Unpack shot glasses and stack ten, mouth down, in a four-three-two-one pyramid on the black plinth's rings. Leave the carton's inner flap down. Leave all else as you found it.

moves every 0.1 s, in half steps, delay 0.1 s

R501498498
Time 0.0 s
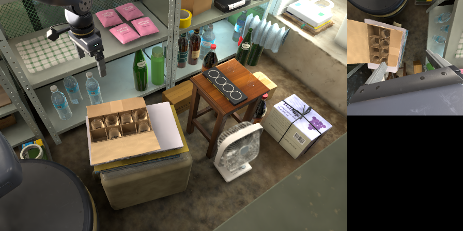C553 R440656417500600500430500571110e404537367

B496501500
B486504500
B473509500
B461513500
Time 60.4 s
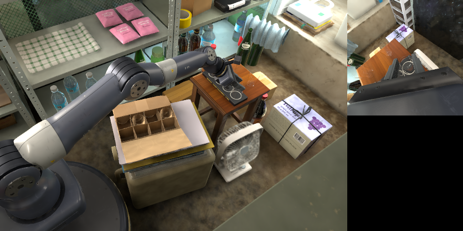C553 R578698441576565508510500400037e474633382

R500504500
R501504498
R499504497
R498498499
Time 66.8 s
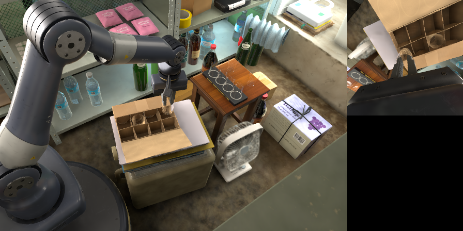C553 R504682402500600500403500476015e449578356

R594486453
R606526449502500501500
R601552451
R585576459
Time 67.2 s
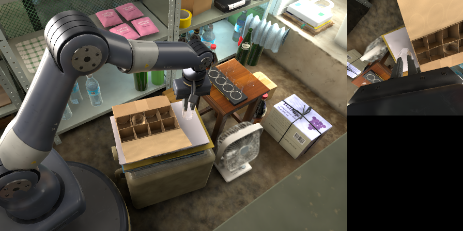C553 R524682393500600500403500476015e458582353

R568588468
R540578482
R515554492
R503528497
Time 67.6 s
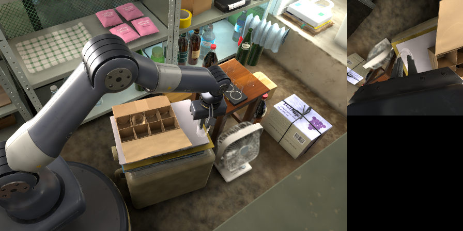C553 R536699387500600500403500476015e471594354

hold
hold
hold
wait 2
R498502499
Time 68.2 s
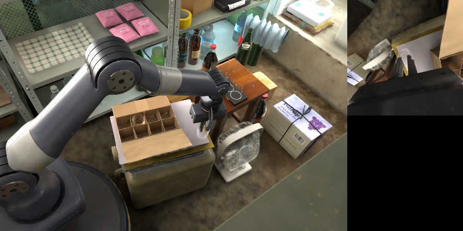C553 R536701387500600500403500476015e472596354

R497506501500498500500
R497506501
R498502499
R499502497
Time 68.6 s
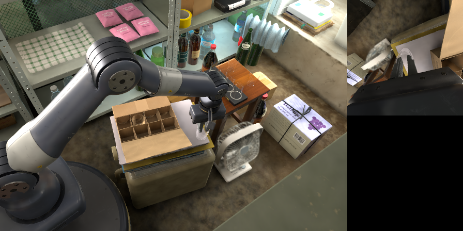C553 R536703387500600500403500476015e473597354

R501504498
R500498500
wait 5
R499498497500500500493
hold
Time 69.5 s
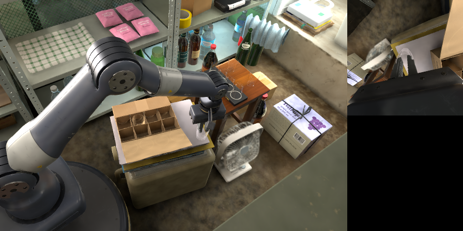C553 R536703387500600500403500476015e473597354

hold
hold
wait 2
R500482500
R498466499501500503500
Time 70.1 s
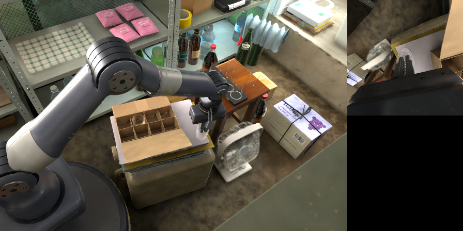C553 R536703387500600500403500476006e473597354

R498458493508500515500
R499462485520502530540
R501472477536502544540
R503486472548500552540
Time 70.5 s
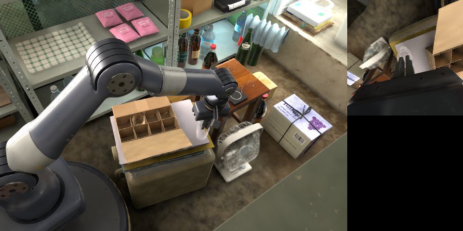C553 R536695385489599507403491476010e474596351

R503498472559500549540
R501506477568504542538
R504512482573508533500
R504516487575512523500
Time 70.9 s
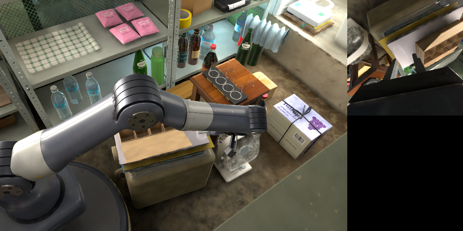C553 R537694380457578545410469468046e487610338

R503518491576516513500
R503520492577522504500
R503522497573526495500
R503528497571530490500
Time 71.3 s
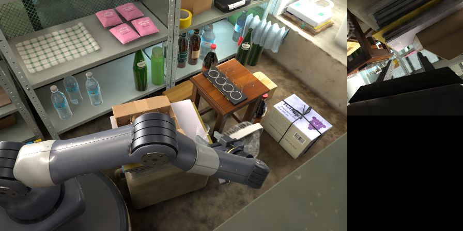C553 R538699378460531586408482464066e496628323

R504526501554526491500
R500522506534520492500
R498510506516510495500
R499502502
